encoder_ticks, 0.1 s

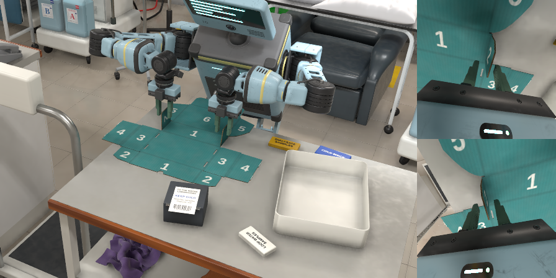R joints 138 51 -91 131 -78 91 -96, 395 -191 63, 1 1 -100, 6 100 1, 34. L joints 136 24 -89 115 -79 90 -92, 417 50 66, 1 -1 -100, 6 100 -1, 34. Torso joints 286. Base. Camera 2007 538 1114, -79 -27 -55, -35 94 5
3620,2627,1013,3536,1164,3082,953,34,3596,2320,1035,3361,1150,3073,1005,34,286,0,0,2048

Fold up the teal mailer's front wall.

3621,2626,1014,3536,1165,3082,956,34,3596,2320,1036,3361,1151,3073,1002,34,286,0,0,2048
